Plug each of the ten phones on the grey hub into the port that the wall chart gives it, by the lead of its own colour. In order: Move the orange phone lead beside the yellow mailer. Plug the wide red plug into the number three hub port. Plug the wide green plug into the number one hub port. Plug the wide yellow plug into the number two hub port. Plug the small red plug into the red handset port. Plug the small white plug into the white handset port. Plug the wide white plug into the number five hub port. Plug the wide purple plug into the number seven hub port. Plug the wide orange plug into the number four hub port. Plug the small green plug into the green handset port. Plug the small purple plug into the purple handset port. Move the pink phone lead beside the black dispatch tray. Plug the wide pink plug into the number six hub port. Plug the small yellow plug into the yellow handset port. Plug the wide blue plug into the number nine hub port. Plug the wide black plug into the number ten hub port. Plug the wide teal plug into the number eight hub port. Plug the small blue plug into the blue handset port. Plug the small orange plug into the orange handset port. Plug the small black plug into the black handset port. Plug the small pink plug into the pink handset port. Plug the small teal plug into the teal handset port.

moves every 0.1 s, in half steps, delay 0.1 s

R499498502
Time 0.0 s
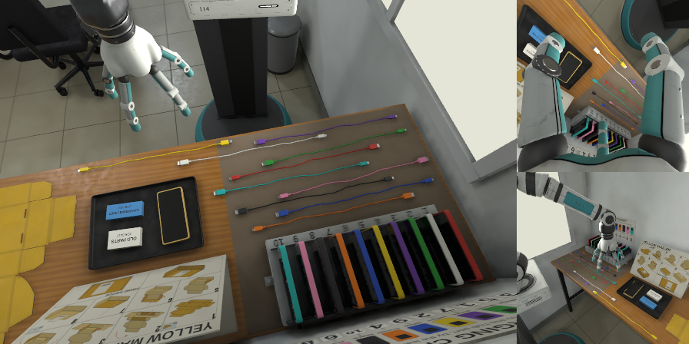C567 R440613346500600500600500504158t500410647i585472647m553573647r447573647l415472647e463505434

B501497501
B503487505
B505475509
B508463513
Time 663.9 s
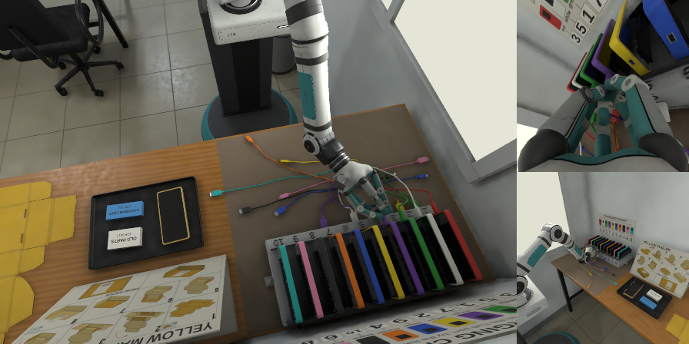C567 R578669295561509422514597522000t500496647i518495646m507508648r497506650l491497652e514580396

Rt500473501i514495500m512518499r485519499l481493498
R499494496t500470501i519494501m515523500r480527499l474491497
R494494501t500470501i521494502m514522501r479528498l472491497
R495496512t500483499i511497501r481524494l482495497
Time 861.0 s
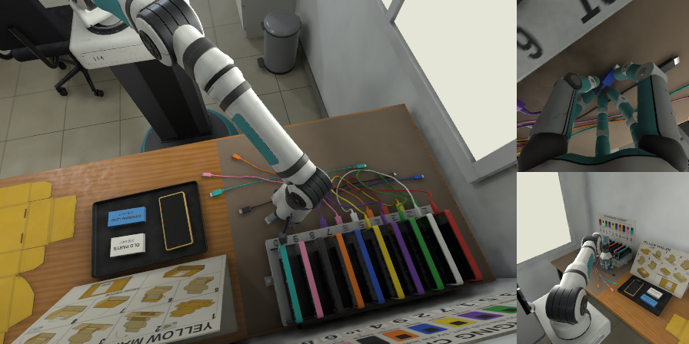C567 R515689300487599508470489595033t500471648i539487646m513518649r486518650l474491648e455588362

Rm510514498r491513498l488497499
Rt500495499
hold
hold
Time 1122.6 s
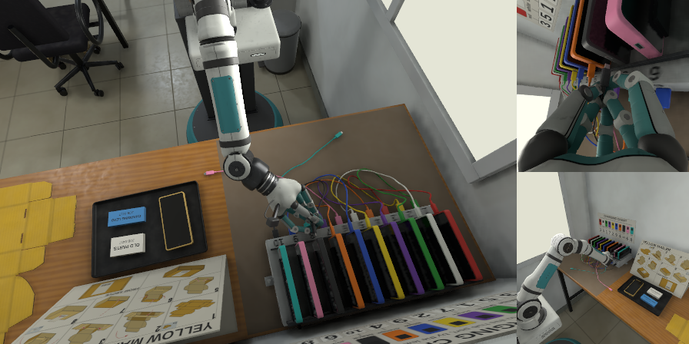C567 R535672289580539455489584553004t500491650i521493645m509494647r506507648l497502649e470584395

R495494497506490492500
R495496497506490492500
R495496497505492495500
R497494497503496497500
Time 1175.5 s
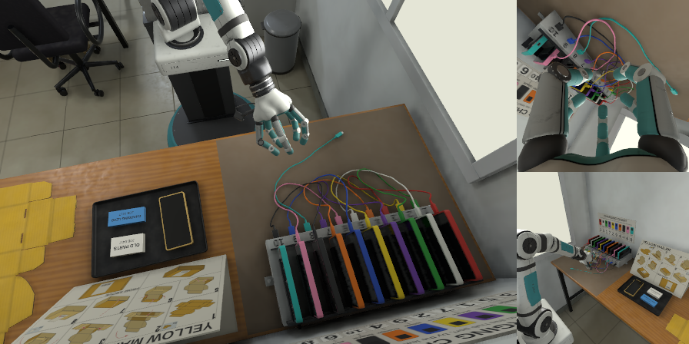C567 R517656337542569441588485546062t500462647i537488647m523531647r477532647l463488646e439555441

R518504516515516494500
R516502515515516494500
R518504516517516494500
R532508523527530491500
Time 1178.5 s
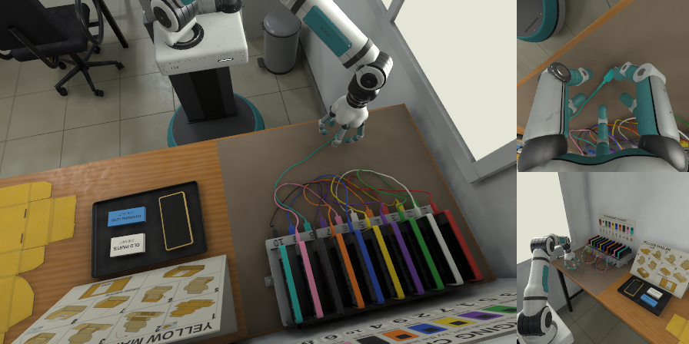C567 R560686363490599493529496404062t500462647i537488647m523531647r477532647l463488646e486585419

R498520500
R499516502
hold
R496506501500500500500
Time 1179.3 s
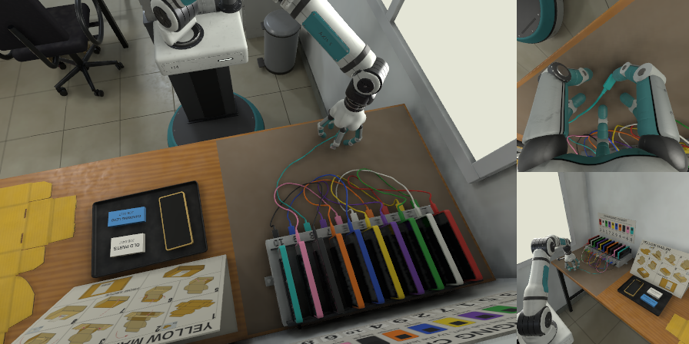C567 R560689363491599493529496404062t500462647i536488645m523531647r477532647l463488646e487586418

R494506499503498497500t500505500
R496506499503498495500t500505500m497496500r503496500
R496506499503498495500t500505500m497496500r502497500l504502500
R494504501503498497500t500505500m497496500r502497500l504502500
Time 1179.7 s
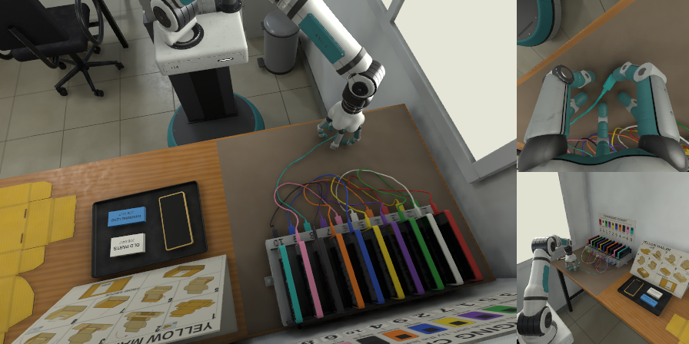C567 R560690363496600496530498405051t500467647i536488645m520527647r480527646l467489646e485585417

R494506501503498497500t500505500i502500501m497496500r503496500l504502500
R496506501503498495500t500505500m497496500l505501500
R496506501503498495500t500505500m497496500r503497500l505501500
R496504499503500497500t500505500i502499501m497496500r503496500l505501500
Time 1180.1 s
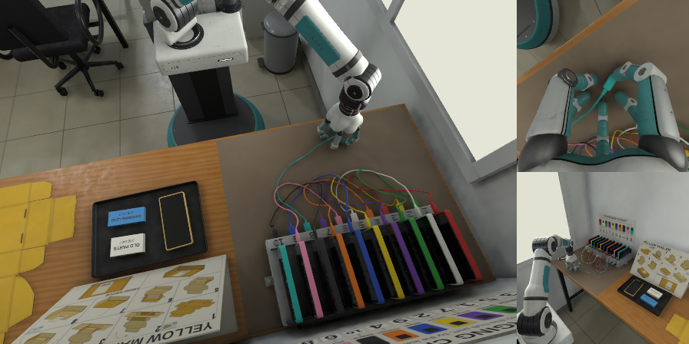C567 R560690363500600499531499405038t500474647i536488645m516522647r483523646l473491647e484584416

R496504499501500498500t500505500m497496500l505502500
Rt500505500i502500501m497496500r502496500l505502500
Rt500505500i503500501m497496500r503496500l505502500
R497502503t500505500m497496500r503496500l505502500
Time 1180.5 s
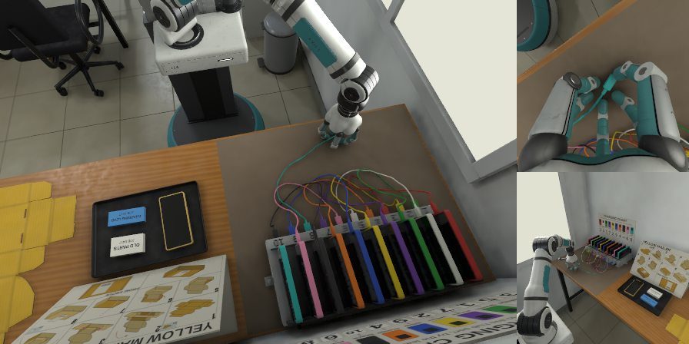C567 R560690363502600500531500405028t500481647i538487645m513518647r486519647l478493647e483584416

Rt500505500m497496500r503496500l505502500
Rt500505500m496496500r503496500l505501500
Rt500505500m496496500r503496500l505501500
Rt500505500m496495500r503496500l505501500
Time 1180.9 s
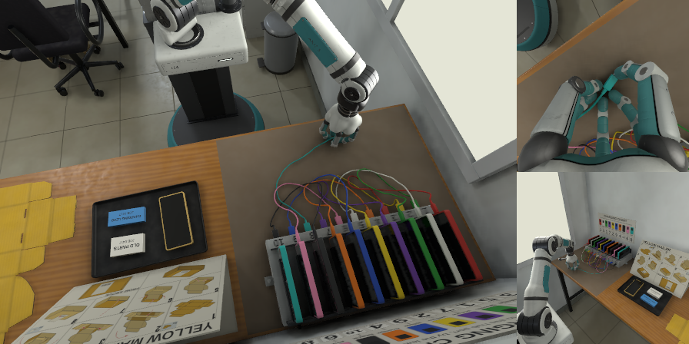C567 R560690363501600500531500405018t500486647i539487646m510514647r489515647l483495647e483584416

Rt500505500m497495500r503496500l505502500
Rt500505500m497495500r503496500l505502500
Rt500500499m500499500r503496500l505502500
Rm501500499r503495499l506501499
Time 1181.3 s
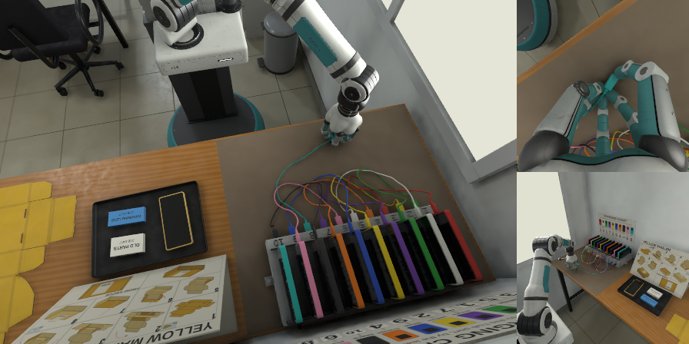C567 R560690363502600500531499405007t500490647i540487646m507510648r492511647l488497647e483584416

Rr504495499l506501499
Rt500499500r504495499l507502501
Ri500500501r504494501l508502501
Rm499500500r505493501l509503500
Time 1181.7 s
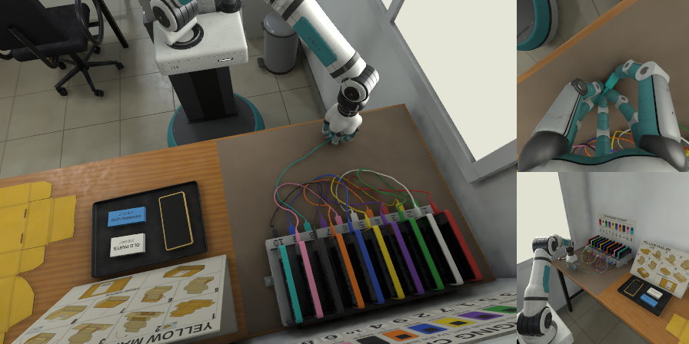C567 R560690363501600500531499405008t500488647i541487647m509510647r494509648l491497649e483584416

Ri499500500r505491499
Rt500502499i495501499m497498499r504492496l507502497
Rt500507497i490503497m494494496r506489493l512506493
Rt500508496i489504497m494493495r507488492l513507492
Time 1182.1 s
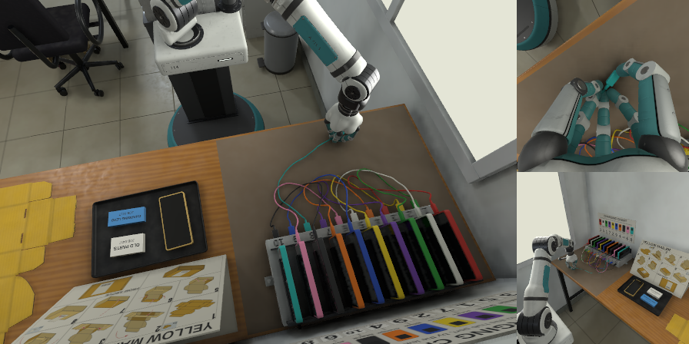C567 R560690363502600500531499405007t500487647i543486647m509509647r497508651l493495651e483584416

Rr506488492l513507493
hold
R497508503500500502500m494497497r506488492
Ri492502498m494497497
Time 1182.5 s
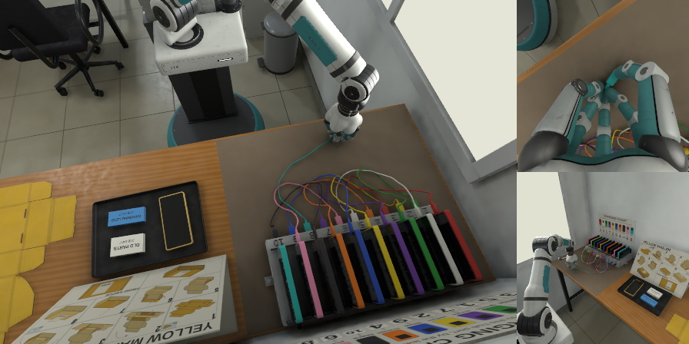C567 R560689363502600500531499405005t500489647i540488646m508506645r498509651l494498650e483584416

Rt500507496i491502498m494496496r506485491l514505492
Rt500508496i490503498m493495496r507484491l515505492
Rt500508495i488503497m492494494r508482489l517505490
Rl517505490
R497506503l517505490
Rt500508496l517505490
R496504501
R496502501
R496492501503500495500
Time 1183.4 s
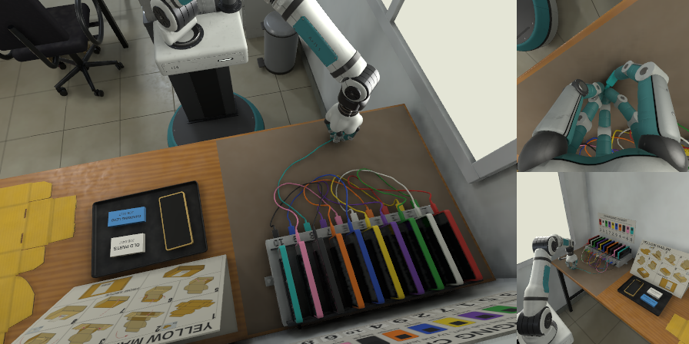C567 R560690363501600500531500405004t500490646i539488646m508506645r498510650l494499650e483584416

R494482501508500490500
R494472499511500487500r508481490
R494470499511500485500m492494495
R496468499511500485500
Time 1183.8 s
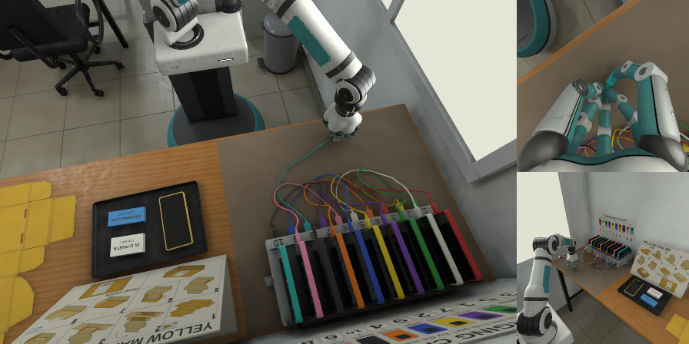C567 R559685363511599507531504405004t500490646i538487646m508506644r499510651l494498650e479581415

R496470501509498487500m492494495
R496482501506500492500
R498492500
hold
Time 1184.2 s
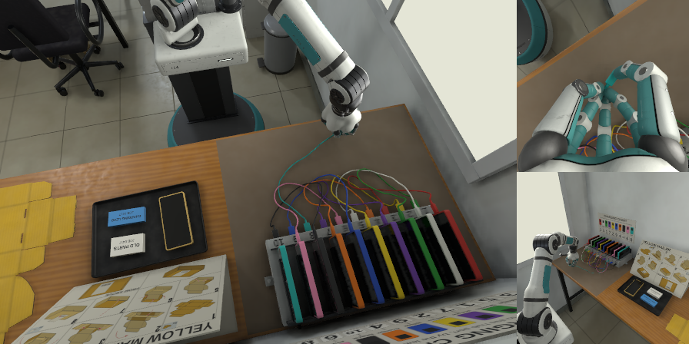C567 R559681363517598512532506405003t500490646i538487646m507505644r499510651l494498650e477579415

hold
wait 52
Rt500507496i490504497m493496496r507482491l516505492
Rt500508496r507482490
R492494502498492499500i489505497m492495496r508481490l517506491
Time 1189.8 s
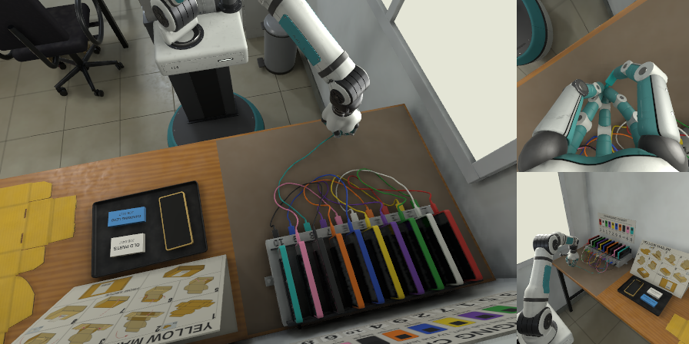C567 R559681363517598512532506405003t500490646i538487646m507505644r498510651l494498650e477579415

R482488502496480499500t500509495m492495495r509481489
R478484501496478499500i488505496l518506490
hold
hold
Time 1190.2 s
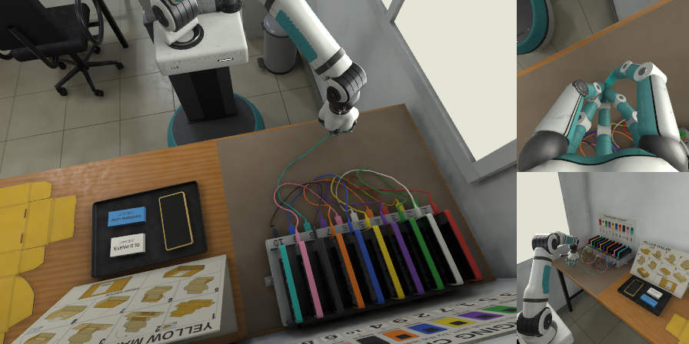C567 R556679363516598512543504410003t500490646i538487646m507504644r498509651l494498650e475577416

hold
R492496494506506499500
R488494484511512495500
R481494474517518492500
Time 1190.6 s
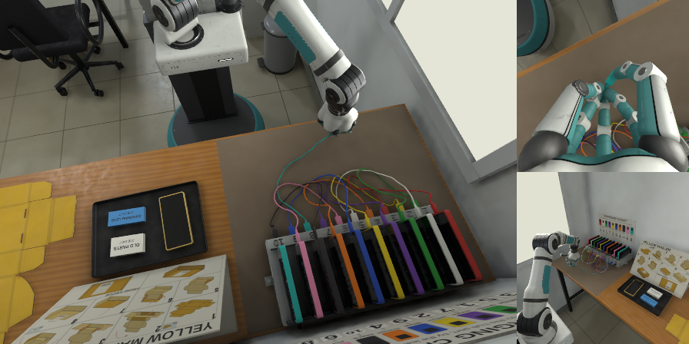C567 R556679362517598514540506409002t500490646i538487646m507504644r498509651l494498650e475577415

R478494470520524491500
R475494467522526490500
R477494465522526490500
R475496465522526490500
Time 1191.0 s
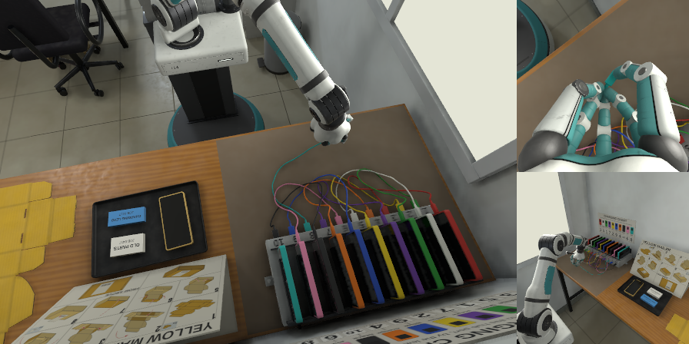C567 R551678354528592526522520405002t500490646i538487646m507504644r498509651l494498651e471580408

R475494465524526490500
R475494467524528490500
R475494467522528490500t500507496i490504497m494497496r508483491l516505491
R475494467522526488500t500506497i492503498m495498498r507485493l514505493
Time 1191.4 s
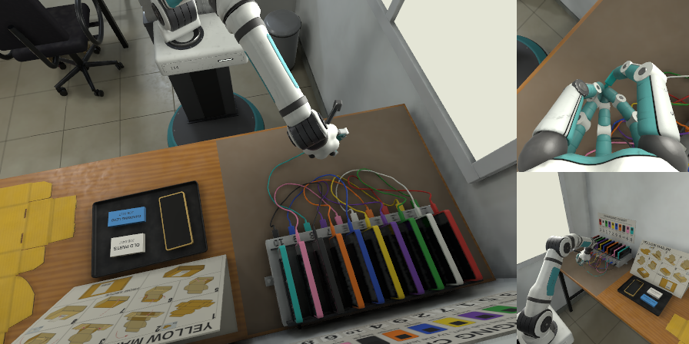C567 R547677346541584535504536407002t500490646i538487646m507504644r498509651l494498650e467583401

R475496467522526488500
R475496467522526488500r507485492
R475494467520528489500
R476494469520528489500
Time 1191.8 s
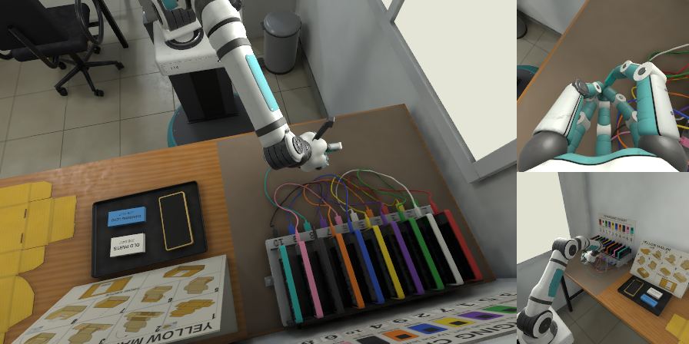C567 R543676340554575538492549413003t500489647i538486647m507503644r497509651l493497651e463585397

R476494469521526486500t500507496
R475496467521526486500
R475496467522528488500
R476496469522528488500i492504497r507485492
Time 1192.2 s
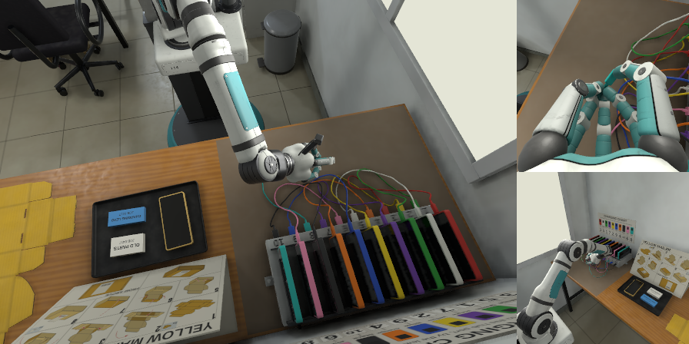C567 R538675332569562536479566428003t500489647i538486647m507503644r498508651l493497651e457588391

R476494469522526488500l515506492
R476494469520526489500t500508496i491504497m494498497
R476496469519528487500r507484492
R476496469519528485500r508484492l516506492
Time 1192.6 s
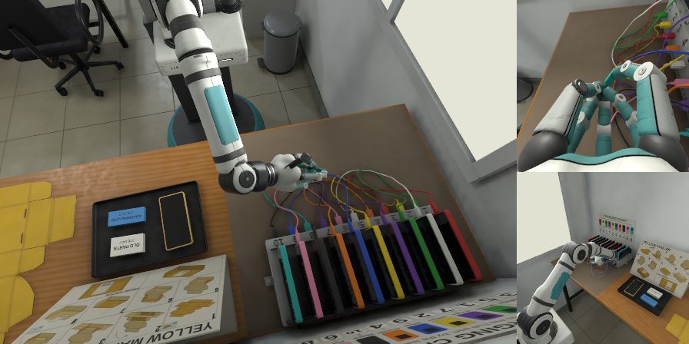C567 R533674324581550530472578444002t500489647i538486647m507503644r498508651l493497651e452589388

R476496469519528485500m493498497
R476496469517528485500
R476494471517528485500i490505497l516505491
R476494471519528485500
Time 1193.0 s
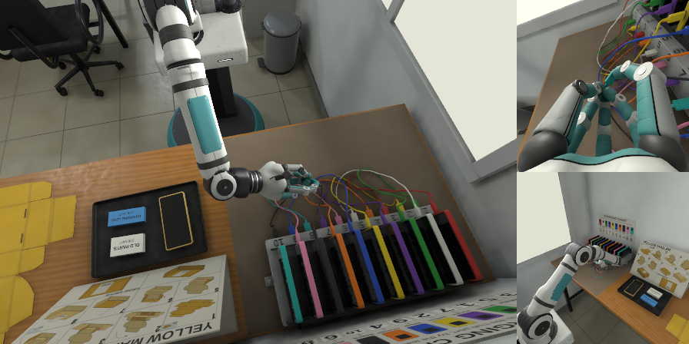C567 R529673317591538518471588462003t500489647i538486647m507503644r499509651l494498650e448590386

R478494468519528485500m493497496r507483491
R476496469517528485500t500508496
R476494471517528485500r507482491
R478494470519528485500t500508495l517505491
